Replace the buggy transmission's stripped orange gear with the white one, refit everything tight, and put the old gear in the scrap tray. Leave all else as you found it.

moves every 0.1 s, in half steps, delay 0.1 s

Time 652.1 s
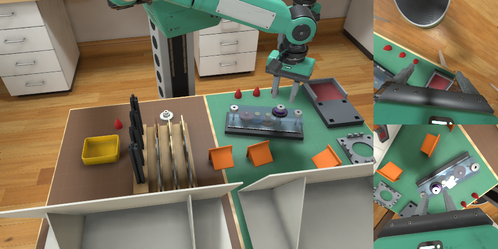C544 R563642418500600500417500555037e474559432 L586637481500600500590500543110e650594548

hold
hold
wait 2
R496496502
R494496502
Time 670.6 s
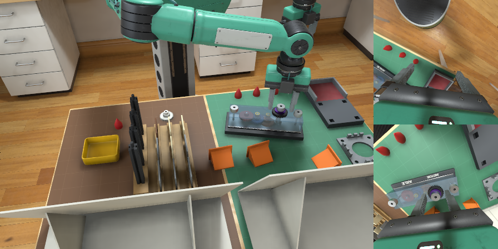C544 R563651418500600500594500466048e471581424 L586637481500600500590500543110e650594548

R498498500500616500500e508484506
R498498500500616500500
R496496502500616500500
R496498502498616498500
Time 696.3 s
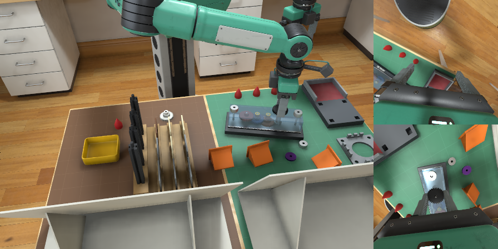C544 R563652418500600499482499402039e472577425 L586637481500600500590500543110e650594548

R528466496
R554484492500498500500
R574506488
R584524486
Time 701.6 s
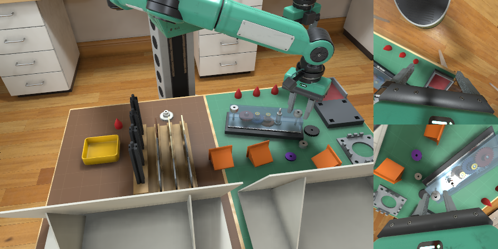C544 R576655416500600500421500561037e487574433 L586637481500600500590500543110e650594548

hold
hold
R498498502500478498500
R498498502500434498500
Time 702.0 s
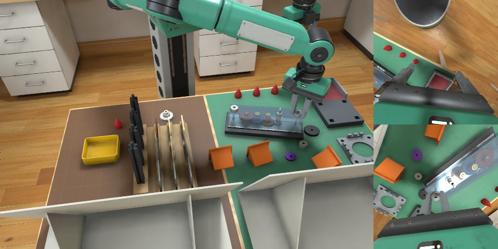C544 R576655416500600500419500559021e488574433 L586637481500600500590500543110e650594548

R498498500500402500500
R498498500500390500500
R498498500500388500500
R498498500500388500500
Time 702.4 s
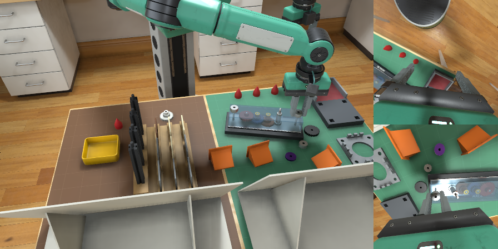C544 R576655416500600500400500495021e486577431 L586637481500600500590500543110e650594548

R498498500500388500500
R498498500500390500500
R498498500500388500500
R498498500500388500500e504510500
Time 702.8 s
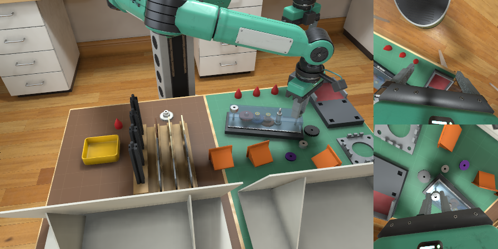C544 R576655416500600500434500425021e485580430 L586637481500600500590500543110e650594548

R498498500500388500500
R498498502500388500500
R498498502500388500500
R498498502500388500500
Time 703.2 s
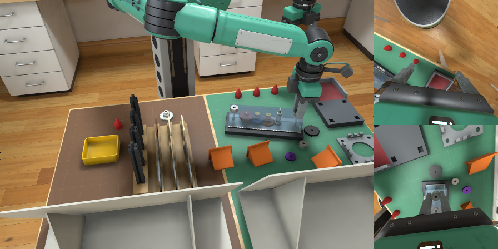C544 R576655416500600500509500400021e484582429 L586637481500600500590500543110e650594548

R498498502500388500500
R498498502500388500500
R498498502500390500500
R498498502500390500500
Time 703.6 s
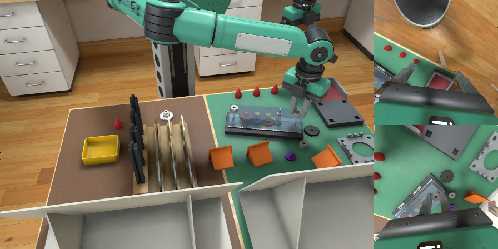C544 R576655416500600500578499438021e484585429 L586637481500600500590500543110e650594548

R498498502500388500500
R498498502500386500500
R498498502500386500500
R498498502500388500500e506506502
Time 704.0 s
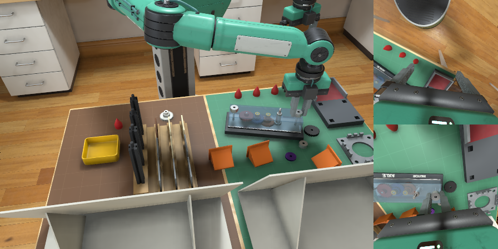C544 R576655416501600500599499513021e483588428 L586637481500600500590500543110e650594548

R498498502500390500500
R498498502500388500500
R498498502500412500500
R498498502500456500500
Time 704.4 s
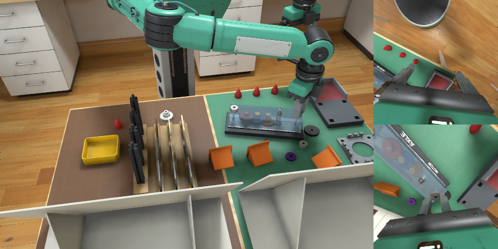C544 R576655416501600500561500580021e483589428 L586637481500600500590500543110e650594548

hold
R498498502498498500500
hold
hold
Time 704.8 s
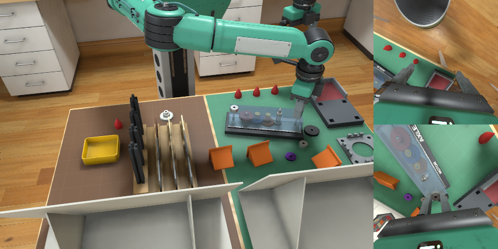C544 R576655416501600500551500586021e483589428 L586637481500600500590500543110e650594548

R498498502500506500527
R498498502500518500500
R496498500500556500500
R496496500500592500500
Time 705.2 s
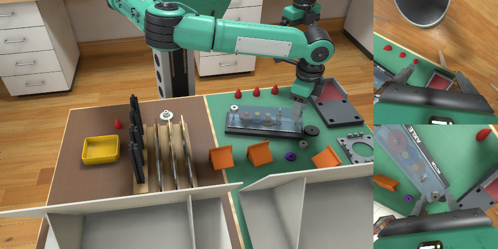C544 R576655416500600500559500581048e483589428 L586637481500600500590500543110e650594548

R496496500500612500500
R498498502500616500500
R498500502500616500500e504492504
R498498500500618500500
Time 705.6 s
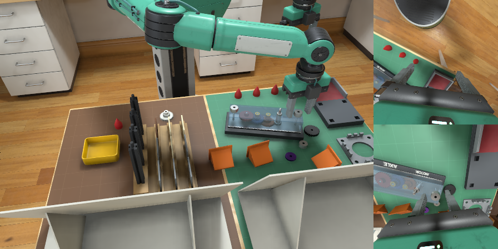C544 R576655416500600500599500515048e484588428 L586637481500600500590500543110e650594548

R498496500498618498500
R496498502500616498500
R496498502500616500500
R498498500500618500500e506490506
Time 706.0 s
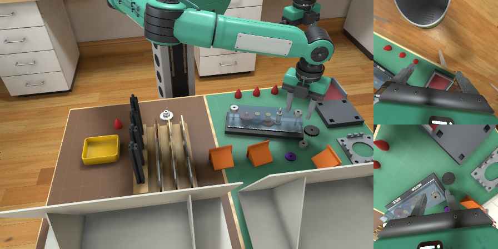C544 R576655416500600500577500436048e484586428 L586637481500600500590500543110e650594548

R498498502500616500500
R498498502500616498500
R498498502500618500500
R496498500500616500500
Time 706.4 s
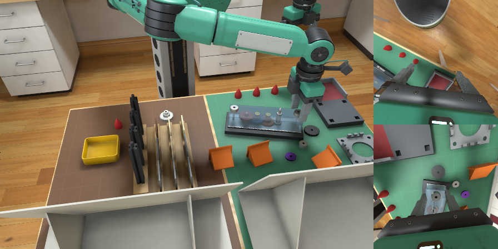C544 R576655416500600500503500400048e484584429 L586637481500600500590500543110e650594548

R498496500498616500500e508484508
R496498500498616500500
R498498502500614500500
R498498502500616498500
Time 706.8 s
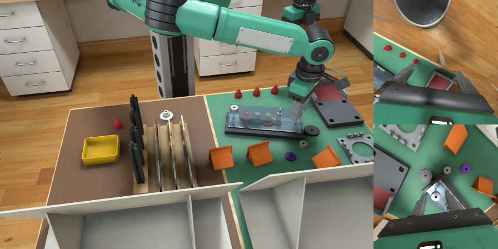C544 R576655416500600500428500430048e485580430 L586637481500600500590500543110e650594548

R498496500500616498500
R496498502500616500500
R496498500500616500500
R498498502500616500500e512480512
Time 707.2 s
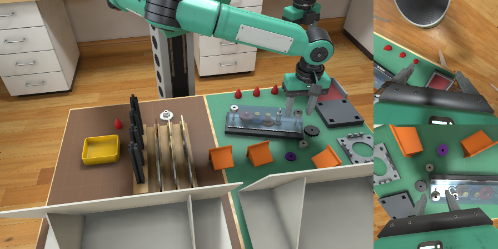C544 R576655416500600500400500507048e486578431 L586637481500600500590500543110e650594548

R498498500500616500500
R498496500500616500500
R498496500500616500500
R496498502500608500460
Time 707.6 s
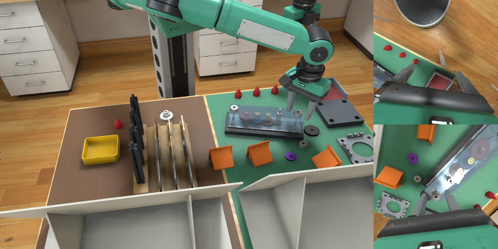C544 R576655416500600500438500579048e488573433 L586637481500600500590500543110e650594548

R498498502500564500460
R498498502500510500460
R498498500500450500478
R498498500500406500500
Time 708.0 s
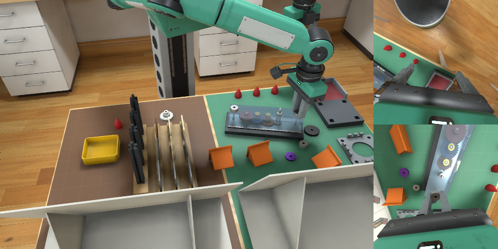C544 R576655416500600500467500594021e489571434 L586637481500600500590500543110e650594548

R498498500500386500500
R498498500500384500500
R498498500500384500500
R498498500500384500500
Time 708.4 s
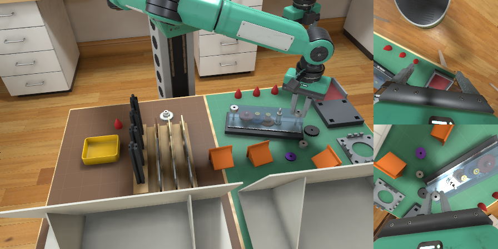C544 R576655416500600500409500542021e487575432 L586637481500600500590500543110e650594548

R498498500500384500500
R498498500500384500500
R498498502500382500500
R498498502500384500500
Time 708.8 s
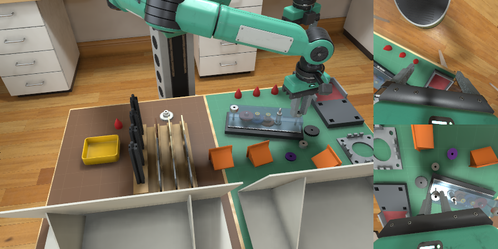C544 R576655416500600500408500461021e485579431 L586637481500600500590500543110e650594548

R498498502500384500500e502514498
R498498502500384500500
R498498502500382500500
R498498502500384500500
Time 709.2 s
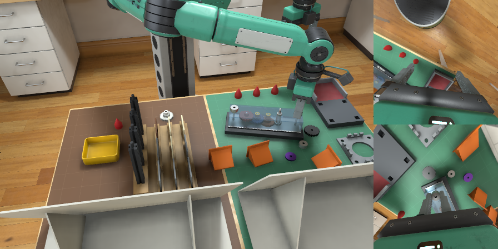C544 R576655416500600500468500405021e485581430 L586637481500600500590500543110e650594548

R498498502500384502500
R498498502500382502500
R498498502500384500500
R498498502500384500500
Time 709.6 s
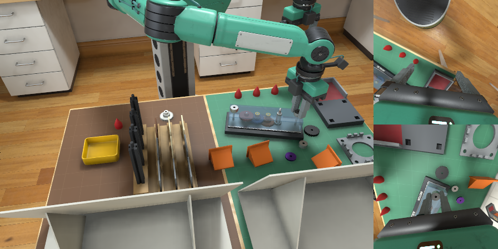C544 R576655416500600499549499413021e484584429 L586637481500600500590500543110e650594548

R498498502500382500500
R498498502502384500500
R498498502502384500500e508506502
R498498502500384500500
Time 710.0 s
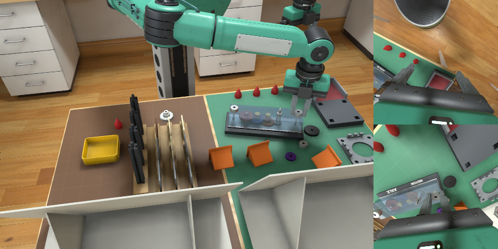C544 R576655416500600500598500478021e484587428 L586637481500600500590500543110e650594548

R498498502500384500500
R498498502500384500500
R498498502500382502500
R498498502500390502500
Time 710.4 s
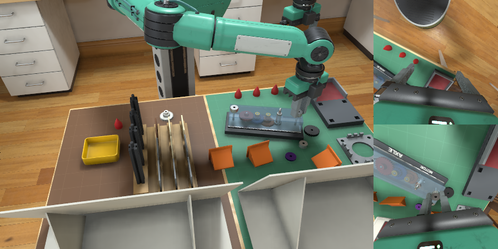C544 R576655416501600500582500558021e483588428 L586637481500600500590500543110e650594548

R498498502500430500500
hold
R498498502500496500500
hold
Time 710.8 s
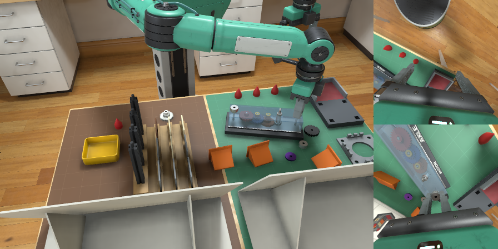C544 R576655416500600500551500586021e483589428 L586637481500600500590500543110e650594548

R498498502500502500527
R498498502500506500500
R498498502500518500500
R496498500500554500500
R496498500500592500500
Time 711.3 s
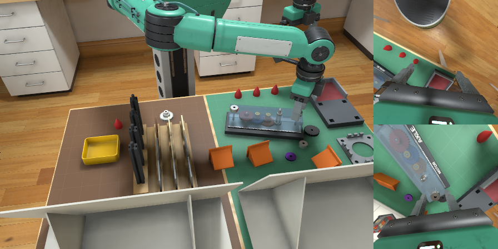C544 R576655416500600500556500583048e484589428 L586637481500600500590500543110e650594548

R498498500500614500500
R498498502500616498500
R498498502498616498500e504492502
R496498500500616500500
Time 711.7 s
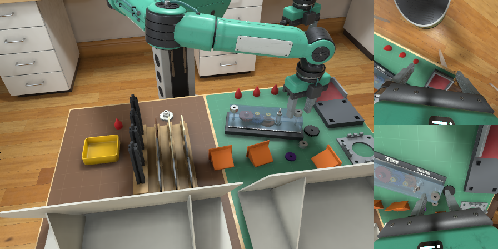C544 R576655416500600500597500524048e484588428 L586637481500600500590500543110e650594548

R498498500500616500500
R498500502500616500500
R498498502500618498500e506488504
R496498502500618498500
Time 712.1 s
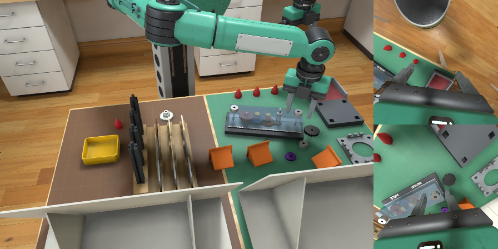C544 R576655416500600500583500445048e484586429 L586637481500600500590500543110e650594548

R496496500498616500500
R498498500500616500500
R498498502500616498500
R496498502500618498500
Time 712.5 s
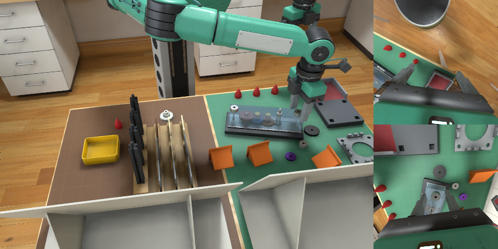C544 R576655416500600500514500401048e485584429 L586636481500600500590500543110e650594548

R496496500500616500500
R498496500500616500500e512486508
R498498502500616500500
R498498502498616500500
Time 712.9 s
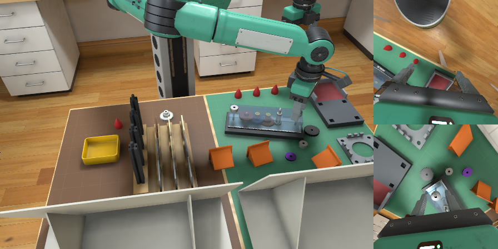C544 R576655416500600500436500423048e485581430 L586637481500600500590500543110e650594548

R496498500500618500500
R496498500500618500500
R498498500500616500500
R498498502500616500500
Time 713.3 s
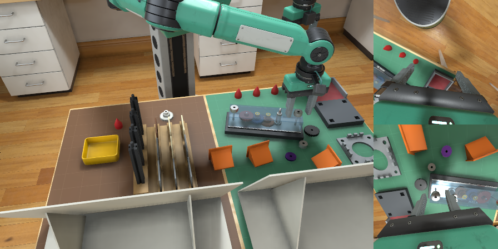C544 R576655416500600500400500497048e486578431 L586637481500600500590500543110e650594548

R498498502500616500500
R498498502500618500500e512482512
R498498500498616500500
R496496500498608500460
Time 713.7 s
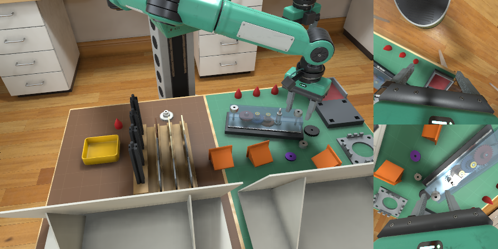C544 R576655416500600500431500572048e487574433 L586637481500600500590500543110e650594548

R496498502500564500460
R498496502500508498464
R498498502500450500500
R498498502500408500500
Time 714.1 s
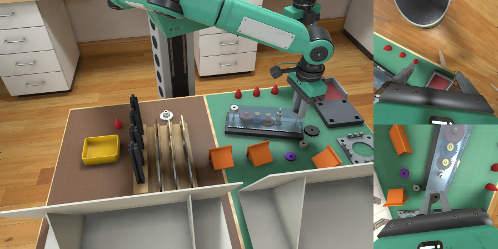C544 R576655416500600500470500595021e488571434 L586637481500600500590500543110e650594548

R498498502500386500500
R498498502500384500500
R498498502500384500500
R498498502502382500500
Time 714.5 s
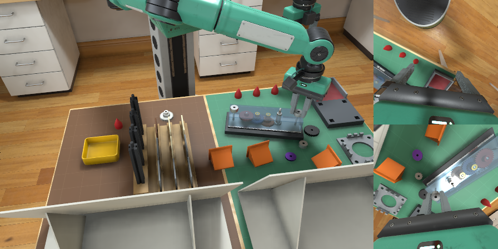C544 R576655416500600499414500551021e487575432 L586637481500600500590500543110e650594548

R498498502502382500500
R498498502500384500500
R498498502500384500500
R498498502500382500500e504516498
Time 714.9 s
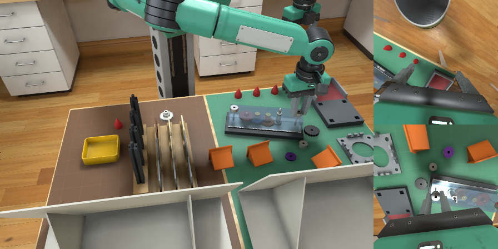C544 R576655416500600500404500471021e485579430 L586637481500600500590500543110e650594548

R498498502500382500500
R498498502500384500500
R498498502500384500500
R498498502500384500500
